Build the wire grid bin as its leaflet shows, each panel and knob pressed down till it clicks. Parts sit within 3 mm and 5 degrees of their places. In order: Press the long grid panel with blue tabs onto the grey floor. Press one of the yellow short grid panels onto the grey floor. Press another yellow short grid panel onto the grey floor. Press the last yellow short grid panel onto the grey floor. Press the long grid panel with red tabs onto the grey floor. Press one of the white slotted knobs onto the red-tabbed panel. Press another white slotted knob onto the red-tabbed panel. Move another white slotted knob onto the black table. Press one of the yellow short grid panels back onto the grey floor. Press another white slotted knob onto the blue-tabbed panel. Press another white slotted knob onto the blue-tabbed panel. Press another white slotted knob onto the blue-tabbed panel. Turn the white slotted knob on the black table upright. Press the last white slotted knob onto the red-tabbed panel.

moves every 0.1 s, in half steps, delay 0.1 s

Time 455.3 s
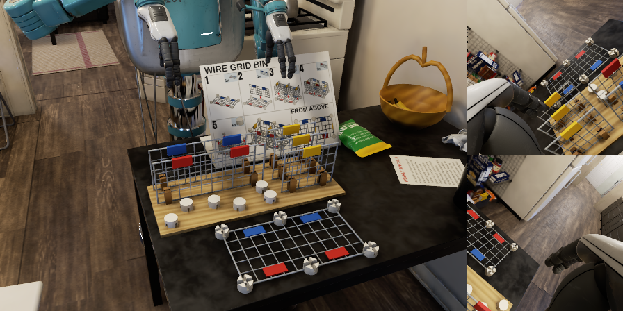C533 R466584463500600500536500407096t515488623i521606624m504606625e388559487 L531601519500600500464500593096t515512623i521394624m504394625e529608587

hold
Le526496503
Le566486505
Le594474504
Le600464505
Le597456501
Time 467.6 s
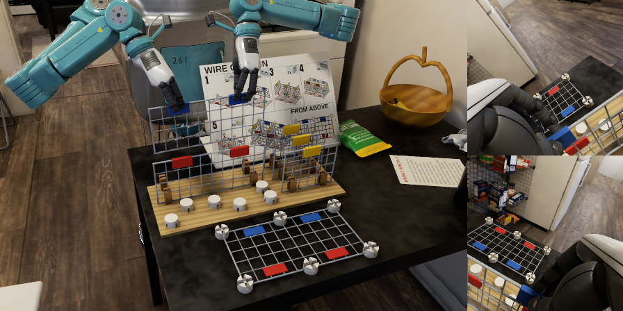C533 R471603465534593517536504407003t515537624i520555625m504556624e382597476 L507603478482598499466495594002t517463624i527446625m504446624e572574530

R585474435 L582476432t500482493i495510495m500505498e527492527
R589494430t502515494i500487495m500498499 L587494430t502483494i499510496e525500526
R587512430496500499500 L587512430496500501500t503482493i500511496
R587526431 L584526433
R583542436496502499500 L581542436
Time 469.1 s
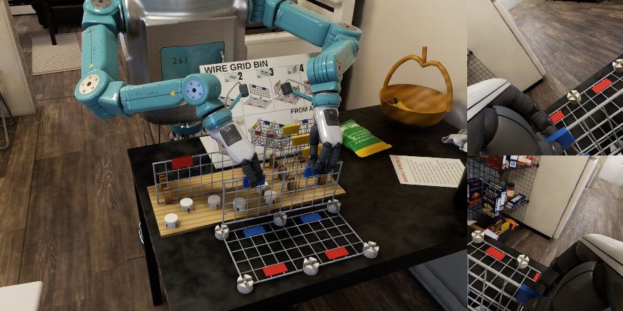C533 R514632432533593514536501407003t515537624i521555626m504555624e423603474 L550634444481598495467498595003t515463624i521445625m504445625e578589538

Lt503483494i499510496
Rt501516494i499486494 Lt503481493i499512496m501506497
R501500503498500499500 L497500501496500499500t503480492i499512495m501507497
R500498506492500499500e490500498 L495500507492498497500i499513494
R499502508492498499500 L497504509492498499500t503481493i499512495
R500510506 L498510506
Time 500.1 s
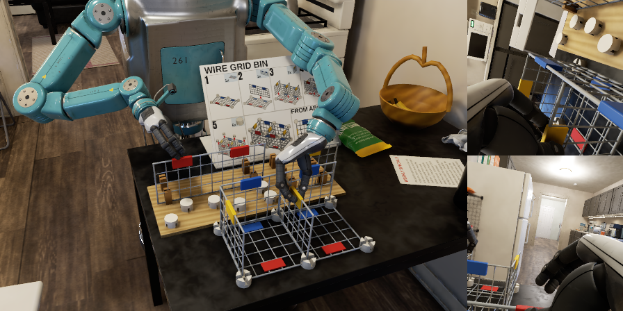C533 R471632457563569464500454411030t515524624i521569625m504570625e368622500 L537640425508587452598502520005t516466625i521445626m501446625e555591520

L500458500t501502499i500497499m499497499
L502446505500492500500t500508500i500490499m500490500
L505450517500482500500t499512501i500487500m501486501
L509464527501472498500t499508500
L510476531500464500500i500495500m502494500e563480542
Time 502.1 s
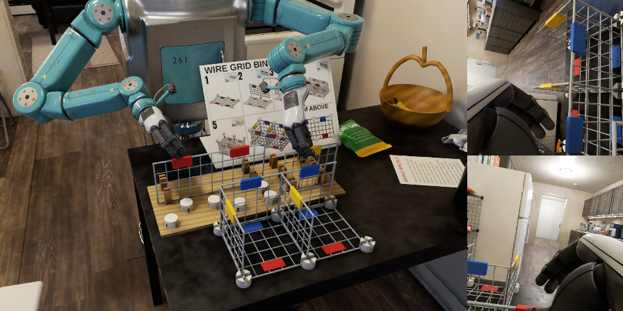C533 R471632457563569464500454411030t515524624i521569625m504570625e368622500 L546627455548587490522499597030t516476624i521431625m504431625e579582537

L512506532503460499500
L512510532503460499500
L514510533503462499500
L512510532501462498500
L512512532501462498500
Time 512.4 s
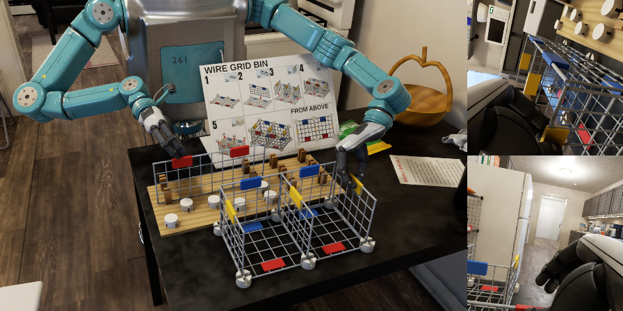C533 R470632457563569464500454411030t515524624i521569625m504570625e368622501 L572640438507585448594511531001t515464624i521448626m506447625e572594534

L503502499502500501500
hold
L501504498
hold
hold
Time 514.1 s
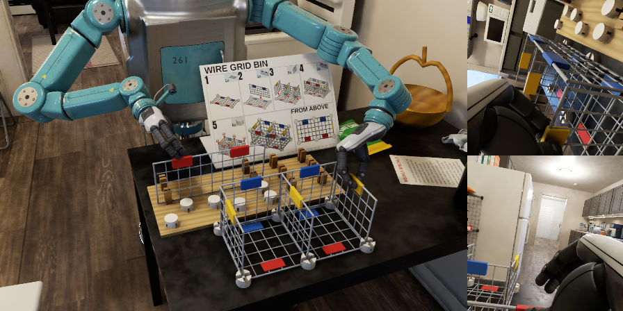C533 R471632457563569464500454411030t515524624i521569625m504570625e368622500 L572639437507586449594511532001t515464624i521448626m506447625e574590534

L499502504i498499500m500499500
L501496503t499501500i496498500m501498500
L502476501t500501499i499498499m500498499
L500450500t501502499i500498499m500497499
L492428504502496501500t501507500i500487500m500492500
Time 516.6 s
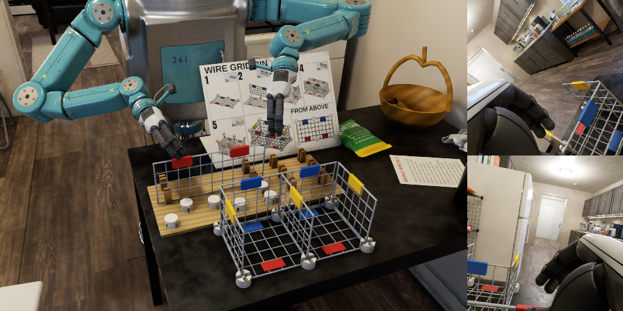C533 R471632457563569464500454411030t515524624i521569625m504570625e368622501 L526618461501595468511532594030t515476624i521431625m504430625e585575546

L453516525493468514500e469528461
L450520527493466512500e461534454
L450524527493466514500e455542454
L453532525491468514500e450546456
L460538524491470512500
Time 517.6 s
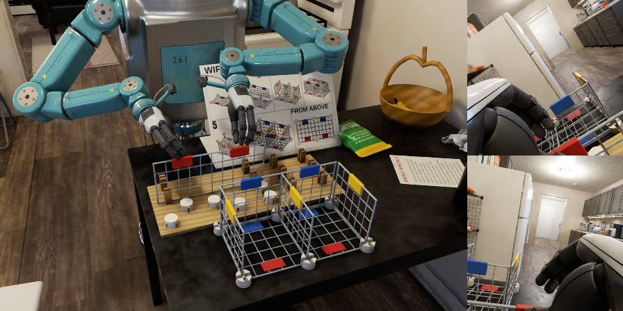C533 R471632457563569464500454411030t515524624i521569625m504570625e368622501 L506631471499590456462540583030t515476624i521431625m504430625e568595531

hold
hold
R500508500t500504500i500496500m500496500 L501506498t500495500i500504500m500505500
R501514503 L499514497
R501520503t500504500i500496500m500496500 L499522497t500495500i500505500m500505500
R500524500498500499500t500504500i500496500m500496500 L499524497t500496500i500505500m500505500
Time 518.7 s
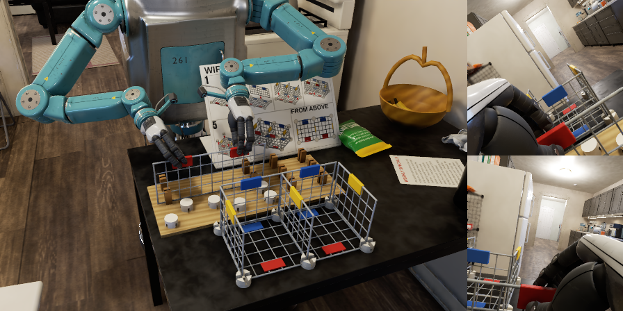C533 R471638457563569464500454411013t515532624i521560625m505561625e368624503 L506638470499590457462540583010t515467624i521442625m504442626e568598531

Rt500504500i500496500m500496500 Lt500499500i500501500m500501500
Rt500507498i500496498m500499499 Lt501486495i499509496m500504497
Rt502523491i499486494m500494497 Lt503474488i499517492m500509495
Rt505536481i498477488m500489494 Lt503473487i499517492
Rt505537479i498475487m500488493 Lt503474489m501509496
Rt505537479i498474486m501486493 Lt503474488i499518491m501510495
Ri497473486m501486493
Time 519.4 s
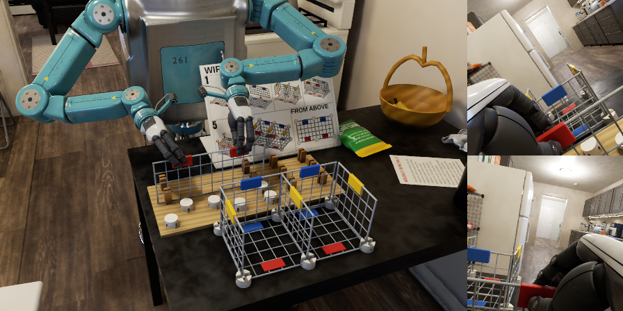C533 R471639458563569464500454411004t516538623i522556625m504557624e368624503 L506638470499590457462540584003t515463623i521445625m504444625e568598531

Rt505535480i498474486 Lt503475489i499517492
R501486498t504533483i498475488m500487494 L500486500t502477490i500516493m501509496
R499462497t504531484i499477488m500488494 L500462500
R499440497t504529486i499479490m500489495 L503440499t503478491i502515494m500508496
R500428500t504527488i499480491m500490495e507478469 L501428498t502479491i498514494e504462489
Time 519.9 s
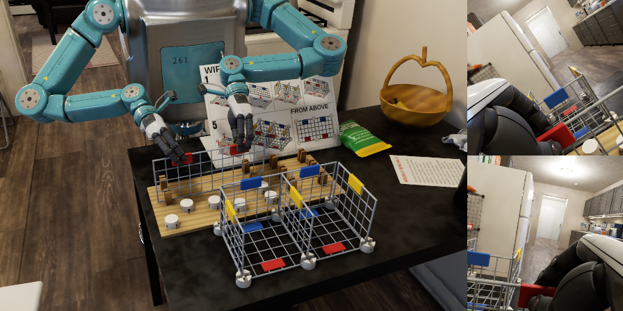C533 R471635457563569464500454411004t515538623i521556625m505557625e368623502 L506635470499590457462540584003t516463623i522445625m505444625e568596531

R510424489t504525489i500481492e522478457 L510422489t501480492m500507497e509452493
R528420470502500501500t504524489i500483492m500491495e545482446 L528418470502498501500t501481493i498513495e518448502
R545420452t504524490i501486494m500492496e567484439 L547422453i500511496e527448514
R555426441t505523490i502487494e576480438 L559428443502500501500i500510496m500506498e531452520
R561432437500502500500t505524490m500493497e581476442 L564434436t502482493i500509496m500505498e530460522
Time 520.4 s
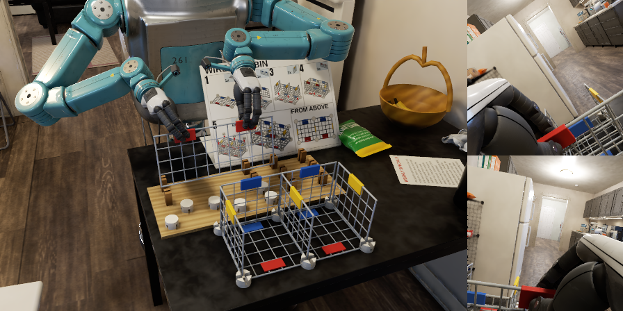C533 R476616452563570465501455411004t513536623i518554624m504556624e376618491 L511615465499591458461539584003t515464624i520446625m504445625e571585530

R564438434 L567438433t501483494i500508497m500504498e523466519
R565442432498502499500 L567444433496500501500t501485494i500507497e519470518
R567448433496500501500 L569450433t501485495
R568450431 L569454432496502501500i499506497
R570456430496502499500i498489495 L573456429t501484494i499508497
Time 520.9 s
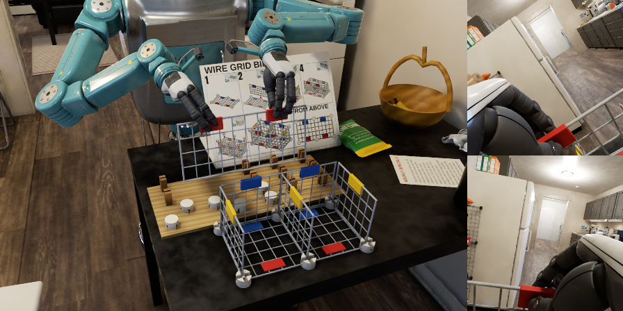C533 R493600435562570464500454411004t514536624i522553624m504556625e397611478 L528600448499590457461539583004t515464624i521446625m504445625e577576535

R572460426 L574460425t502482493e497480497
R572464424498502499500 L575464423t502481493i499510497m500506498e488478487
R574470420502502501500 L577472422500500500500t502481493i499511496e482482481
R577478417504502501500 L579480418503500503500e470486472
R571496422504502501500 L575498421505500504500t502482494i499509496e462492465
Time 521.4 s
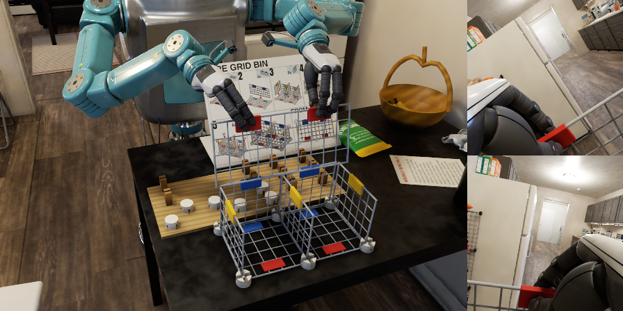C533 R512590416562570464500454411004t514536623i520554624m504557625e418600472 L547590429498590457462539584003t515464624i521446625m504445625e575571533

R561518431504502501500 L565520432504500501500t501484495i500508497m501505498e458502463
R541552451 L546552451502500501500t501486495i500507497m501504498e468518471
R520580473500500500500 L524580475t501487496i500506498
R507604488504500501500t505524490i500487495m501492496 L510604489504500501500t501489496i499505498m500503499
R503612486508502503500 L507614488508500501500i499504499
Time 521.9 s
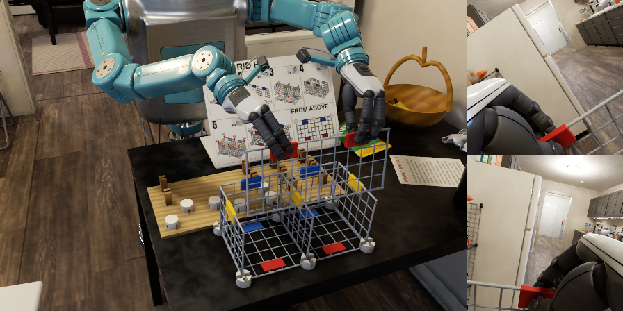C533 R526597401560572466501457410004t514536623i520554624m504557625e435594474 L561598414495592460461535585004t515464624i521446625m505445625e567573526

R504614484513502505500e522518516 L508616484514498503500t500490497
R504614482515500505500e532504516 L506614483515498505500
R504598484515500505500t504523491i498489495e537494516 L505600485515500505500i500505498
R501578492513500505500e536490513 L503578491511500504500t501491497i500504498
R499548496508502503500e524490509 L501550496508500503500t501492497m500503498
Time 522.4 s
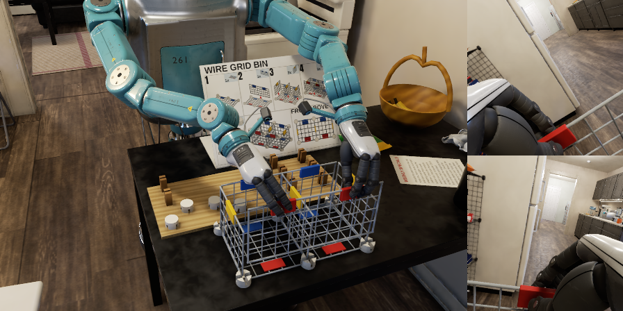C533 R527626398557578475502468405004t515536624i522554624m504556625e441598479 L563627411492595471460524589004t515464624i521446625m504445626e556584519

R499520497t505521491i499490495m500493496 L500522500i500503499
R498504499 Lt501490497i500504499
Rt505521492i499490496 Lt501486495i499507497m500504498
Rt505524490i499488495m500491496 Lt501482494i499510496m500506498
R498500499t505527487i498485493m500490495 L502500501t501483494
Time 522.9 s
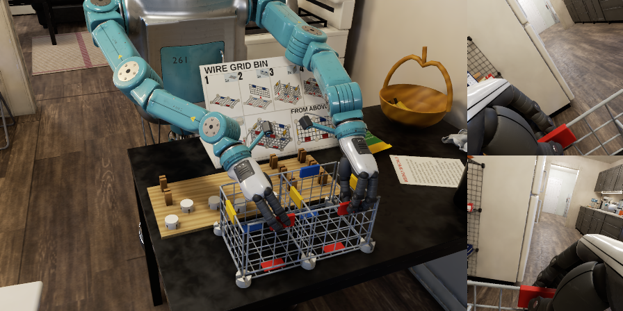C533 R527633397556579477502471404004t515536624i521554624m504557624e444597480 L563634410490596474460520589004t515464624i521445625m504444625e549586517

R498506506506500500500 L500504506504500499500
R497514509510500502500t506528487m501489495 L500508511509500499500m501506497
R497518508i501484493 L501514509509500499500t501485494i499509496
R497518503e500498500 L502516505t501486495i500508497
R500514500e503494499 L505514504t501487495
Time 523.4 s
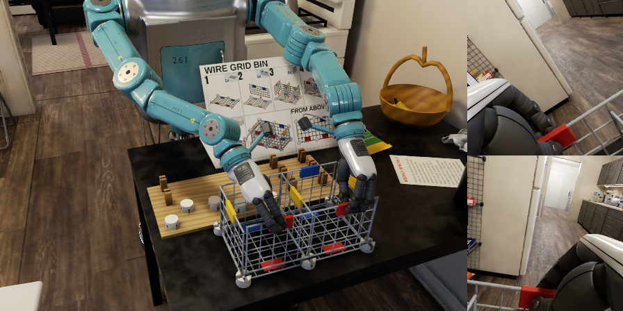C533 R527636399556581481503475403004t513536623i517554624m504556624e444597480 L562636412491597478460516590003t515463624i521446625m505445625e548585516

R503508499500502500500e506492500 L508510503t501485495m500505498
R500512500501502498500t507527489i503486494m501490496e504500501 L504510501
R494514498502502494500e497504501 L498508499501500496500
R492512497t506525490m501491496e496504501
Rt506524490i502487495
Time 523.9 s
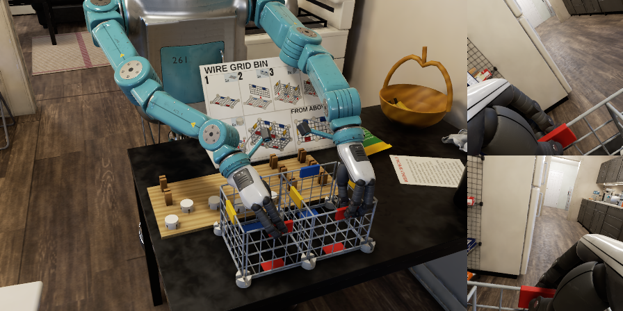C533 R527639399558580481502476403004t514536624i519554624m504556625e445597480 L562638412492597479461516591003t516463624i522445625m504444625e546586515

Rt505522491i501488495 Lt500487495
Rt504520492i500490496m500492496 Lt500488496i499507497
R500502500t504519493
R500504500t505529486i499484492m500488494 Lt502478491i498514494m500508496
R497506501t507539478i499476488m500485492 L500504500t504465482i498522489m500513493
R497510501t507540477i499476487m501484491 L500506500t505460477i498526486m501515492
R498514499i499475487 L502510501i498526486m501515492
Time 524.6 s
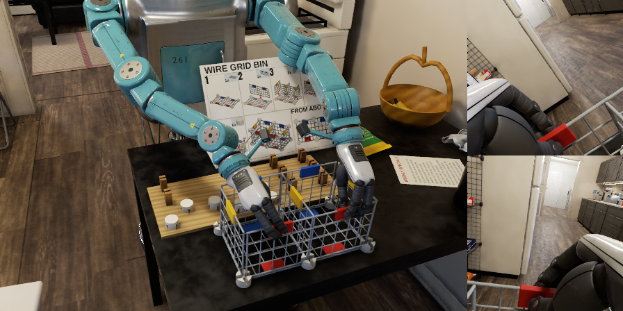C533 R526639399558579481501476403003t515537623i520554625m503557625e444597480 L562639412492597479461516591002t515463624i521446625m504445625e545586515

R498518499m502483491e504498501 L502514501m501516492
R498520499e504498501 L501518498500500500500e479504494
R499524497e508500503 L502524501t506461477m504516491
R498528499e511504506 L501528503e496512501
R498532499e512506509 L501532503e492510499
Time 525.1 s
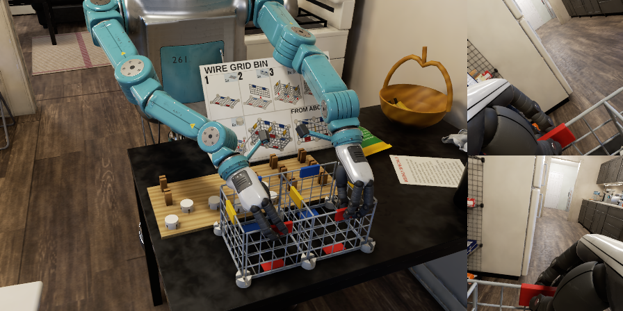C533 R527639399559579481502475403002t515539623i520554625m501557625e445596480 L562639412492597478461518590001t515462623i521446625m502445625e542586514

R501504496500500500500t506538478i499473485m504484492 L502504494500500500500
R499504496502502501500 L501504496502500501500
Li497527485m498515492
hold
hold
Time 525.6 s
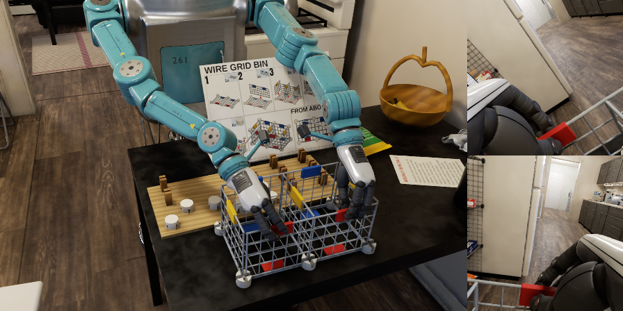C533 R527639399559578481502475403002t514539623i520555625m500557626e444597480 L563639412492597478461518590001t516461623i522445625m506444626e543587515

hold
R496506499501502503500t507537480i499474486m505485492 L499506502503500499500t505463479i498526486
R496504501t503519493i499487495m503492497 Lt502481492i499513494m501508496
Rt500499500i500499500m499500500 L501504504t500501500i501500500m501500500
R498502499i500501500m498500500 L501502504502498501500i500499500m500499500
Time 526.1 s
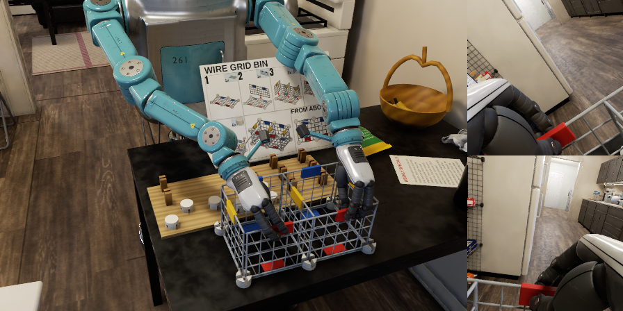C533 R526639399558579481502475403003t515539623i520555625m502558626e444596479 L562639411493597478462518591002t515461623i521445625m503444626e543586515

R498498499t500498499i500501499m498501499 L501500503t500502500i500499500m500499500
R498486499t499499499i500502499m499502499e494486494 L500488500t500502499i499499499m500499499
R498472499t499498500i500503500m499503499e488480487 L498472499t500503500i500498499m500498499
R502456501t500491501i500509500m501509499 L497456501t500509501i500491500m500491499
R502452501t501485501i501514500m503512499 L497452501t500514501i500486500m500487499
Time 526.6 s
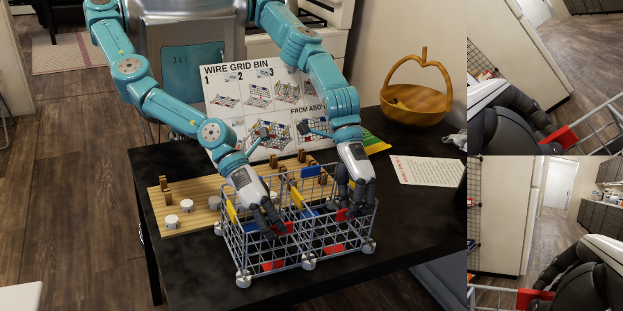C533 R526637399558579481501475403009t514535623i520558625m499561625e442594478 L563636412493597479461517590008t516465623i521442625m503441626e546586516

R502458501t501482501i501517500m502515500 L501458498t499517501i500483501m501484500
R500470500t501486500i501514500m502512500 L498470499t499514500i500486500m501487500
R500486500t500492500m503507500 L498486499
hold
L500500500
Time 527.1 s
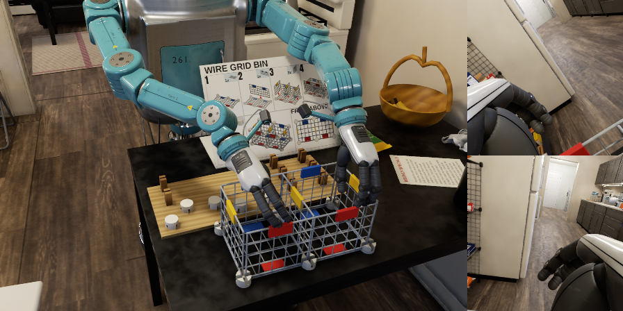C533 R526628399558579481501476403048t515516624i521578625m502578625e439591476 L562627412493597479461517590047t515484624i522422625m504422625e550582517

hold
hold
Lt500502500i499499500
Lt500507501i498492501m500509497
Lt500516501i496483501m500526480
Lt500522500i495478499m501533462
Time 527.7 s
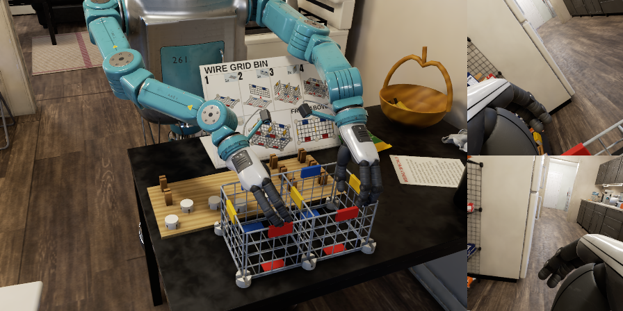C533 R526628399558579481501475403050t515514624i521579625m504579625e440591476 L562627412493597479461517590052t515487624i521418626m504423625e551582517

Lt501520498i496482497m502524457
Lm502510470
hold
Lm500500495
Lm500500498
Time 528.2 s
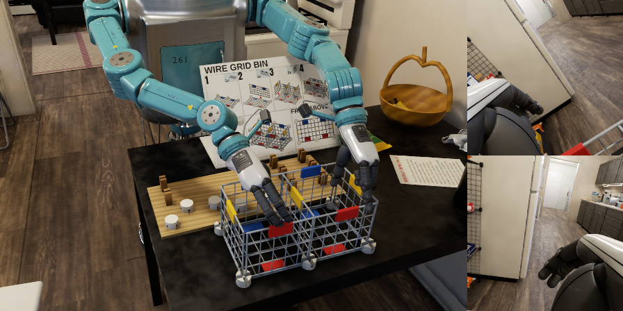C533 R526628399558579481501475403050t515514624i521579625m504579625e440591476 L562627412493597479461517590070t515511623i516397625m506456576e551582517

hold
Rt500498501i499504501m500497499
Rt500490502i498512502m500481490
Rt500481501i496519501m501467470
Rt500478499i495520498m502470461
Rt500483497i496514496m502484463
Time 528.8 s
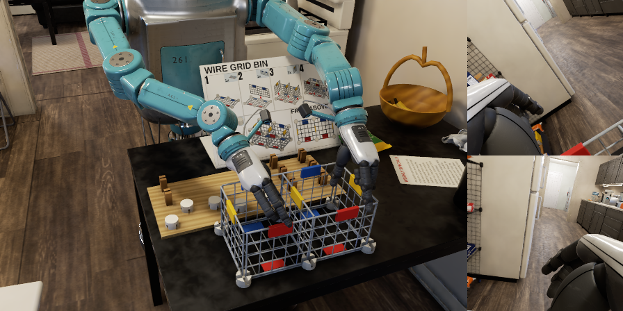C533 R526628399558579481501475403059t515500626i518596627m505552605e440591476 L562627412493597479461517590071t515512623i516397625m506456574e551582517

Rm501496478
Ri499503499
Rm500500496
Rt501500500
hold
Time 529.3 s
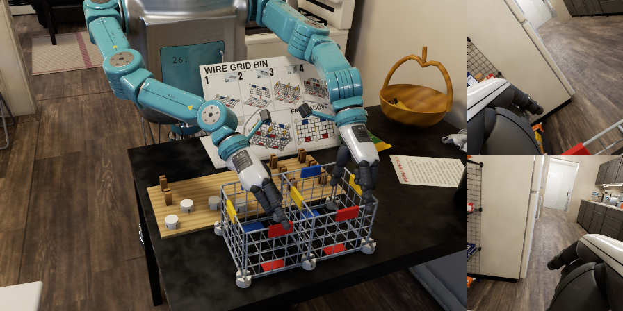C533 R526628399558579481501475403072t515488623i515605624m506543574e440591476 L562627412493597479461517590071t515512623i516397625m506456574e551582517

hold
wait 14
R478494503501500509500t500505501i500499500 L482494508502506494500t500495501i500502500
R452488508500500519500t500511501i500494501 L461486520507512488500t500489502i500508501
R428486512499500527500t500516501i500489501 L440486531509518480500t500484501i500512500
R414490515498500533500t500513500i500485501 L426488539509522476500t499487500
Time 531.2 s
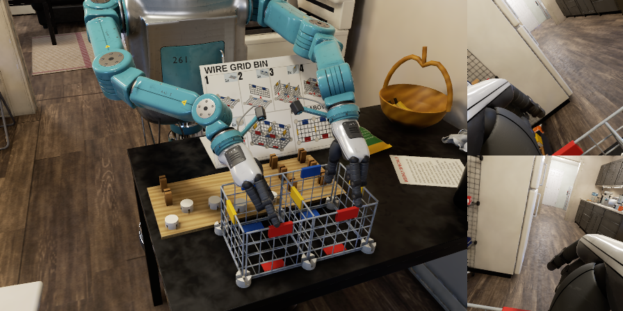C533 R520626400551584480503475403062t516496624i515601625m506543574e434590473 L557625414498598482467517593059t516505625i516405627m506456574e554582518

R405494516499498538500t500512500i500486500e423474476 L420494543510524474500t500490499
R402494518500498540500t500507500i500487500e428468482 L420498543508526471500t500490500i500505499
R402496518500500540500t500507500i500494500e436470488 L418500545508526471500t500494500i499506500
R403496516501500539500t500503500i500499500 L418502545508526473500t500495500i500506500
R403498516503500539500t500512500i501491500m500500499 L418504545506524472500i500506500
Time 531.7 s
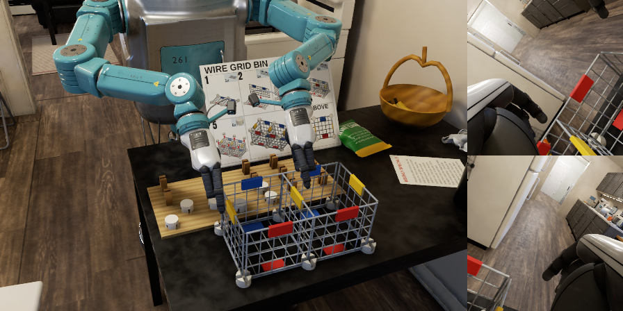C533 R494625404521595478512476404037t516511624i515583625m506543574e415584468 L537624426519597487492515599038t515489624i515415625m506456574e560580521

R403498516502502541500t500501500i500497500m500501500 L418508545504524472500t501490500i501511500m500500499
R402498518500502540500t500507500i500491500m500500499 L418512545502524471500t499500500i500502500m500500499e481490489
R402498518500502540500t499497500i499503500m500500501 L418516545500526470500t500492499i500509499
R403500516503502539500e456474503 L417518547498524470500t499504500i499497500m500500501
R405500516503504539500t500496500 L416524548498524470500t500503500m500500501
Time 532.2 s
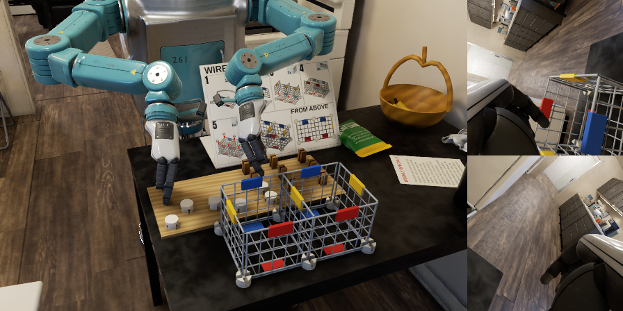C533 R467624409486597478518481404029t515516624i515577625m506544574e401579468 L516627437541589481518512598027t515482624i516425625m506456574e557578519

R403500516500504540500 L419532547498524471500
R403500516500504540500 L419542547496524471500
R403500516500504540500 L420556545495522473500i500499500e445522482
R405498516501504539500 L427570542494522475500e442530485
R405498515501504539500 L446588531494516481500e455558496
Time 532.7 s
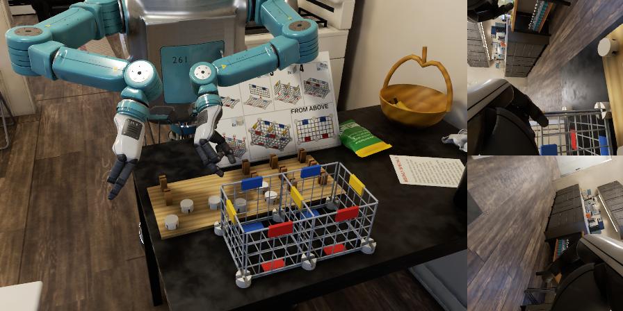C533 R441624413453586479521487403034t515513624i515580625m506544575e390575469 L496637449557576467541508591033t515486624i515420625m506456575e545582515

R410496514502506537500 L467596520495510490500e469590510
R428494512500504530500 L486586510e484590520
R448492509501504522500 L495562502e493568521
R472494507500502513500 L500534500500502500500e495536513
Le501514504
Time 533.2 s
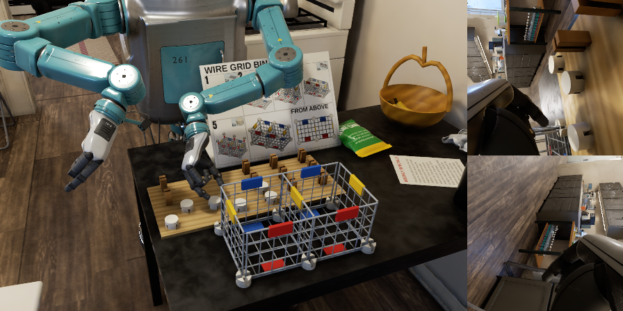C533 R421622416432571481520493402034t515513624i515580625m506544575e381573472 L490657452560571462547507588033t515487624i515420625m506456575e538600517

L502502501500500500500
R501500498 L500500500
hold
R500500500 Le496486494
Le492464487
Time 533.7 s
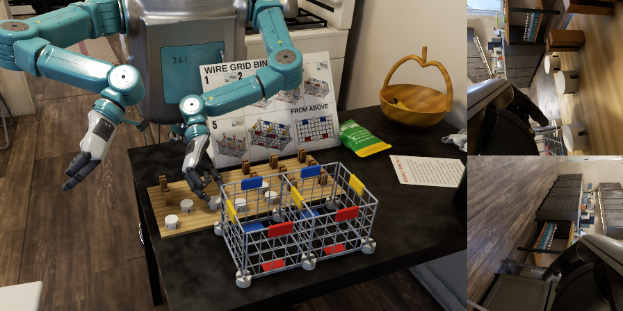C533 R421622416432570481520493402034t515513624i515580625m506544575e381573472 L490658452560571462547507588033t515487624i515420625m506456575e538602517

Le486448480
Le482444479
Le479446482
hold
hold
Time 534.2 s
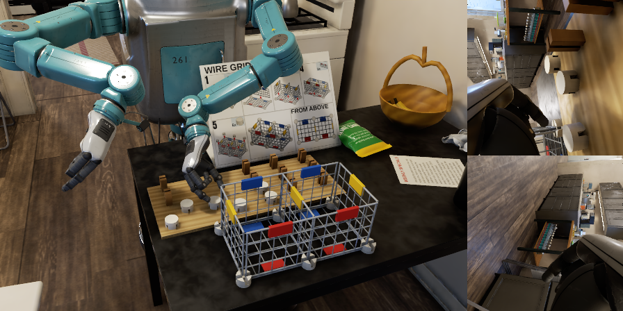C533 R421622416431570481520493402034t515513624i515580625m506544575e381573472 L490658452560570462548508588033t515487624i515420625m506456575e534590513

hold
hold
L499508497503494497500t500497500i500503500
L499516496508490496500t500495500i500505500
L497522497510488495500t500495500i500505500e476526502
L499524497508490495500t500496500i500505500e479532505
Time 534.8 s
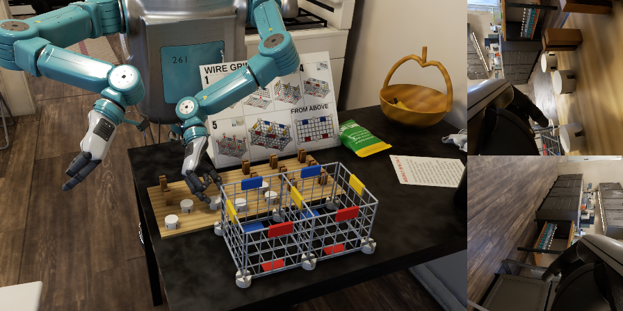C533 R421622416432570481520493402034t515513624i515580625m506544575e381573472 L490659452562571466544504590030t515485624i515422625m506456575e531590513

L498524499505494498500t500496500i500505500e487530508
L500520500t500496500i500505500e495524507
L500512500t500496500i500505500e501516504
Lt500496500i500505500
Lt500496500i500505500
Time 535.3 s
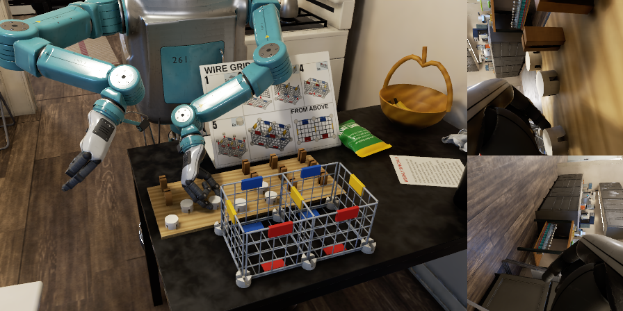C533 R421622416432570481520493402034t515513624i515580625m506544575e381573472 L490665452565571472540500592021t515478624i515429625m506456575e528597514

Lt500496500i500505500
Lt500499500i500501500
Lt500494499i501507498m500500498
Lt501488497i502512496m500500497
Lt501484496i502515495m500500497
Li502514496m500500497
